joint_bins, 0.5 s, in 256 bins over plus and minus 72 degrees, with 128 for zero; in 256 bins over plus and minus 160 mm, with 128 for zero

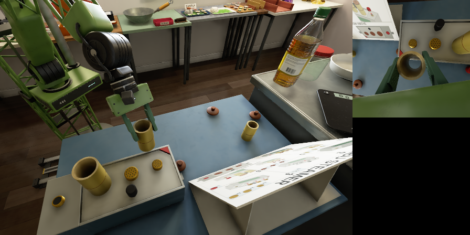R joints 6 28 106 -29 17 42, 905 -120 1126, 49 -19 -85, -37 -93 0, 52. Torso joints 652. Base. Camera 1141 -322 1508, -37 58 -72, 85 53 -1

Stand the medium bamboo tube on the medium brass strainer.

139 130 120 147 132 102 105 128 128 128 128
